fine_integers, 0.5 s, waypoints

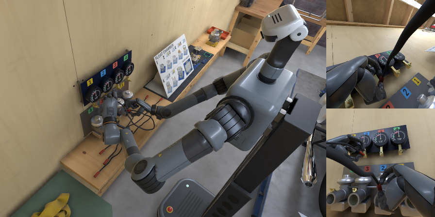R 599 106 102, 51 75 -42, 73 -12 67, 7, tips 17 30 107, 25 62 109, 6 45 65, -14 43 57. L 633 195 243, 79 -54 -30, -17 29 -94, 8, tips 17 -29 107, 25 -62 109, 6 -45 63, -14 -43 56. Base. Camera 10 736 1039, 35 -60 -72, -78 -61 14
59858,10584,10247,-16040,-20357,-16472,652,1656,3019,10744,2528,6162,10898,560,4482,6459,-1353,4276,5735,63252,19491,24318,-8585,19498,-13188,766,1689,-2925,10726,2528,-6162,10909,560,-4520,6271,-1356,-4273,5613,0,0,0

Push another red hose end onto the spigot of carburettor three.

58493,8447,11046,-16120,-20558,-16577,588,1757,3037,10744,2506,6228,10896,560,4360,7339,-1320,4034,6670,61090,21326,24533,-8810,19368,-12879,714,1741,-2979,10725,2559,-6214,10909,560,-4361,7378,-1331,-4047,6578,10,0,5
